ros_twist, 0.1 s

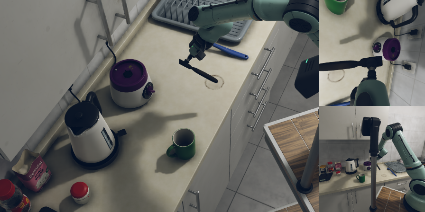R 604 432 224, 0 63 -77, 26 75 61, 0. Camera -424 697 1408, 60 -9 -80, -28 -95 -11

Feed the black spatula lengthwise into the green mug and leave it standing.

twist: {linear: {x: -0.143, y: 0.069, z: 0.073}, angular: {x: 0.58, y: -0.11, z: 0.34}}
gripper: {position: 0.000}
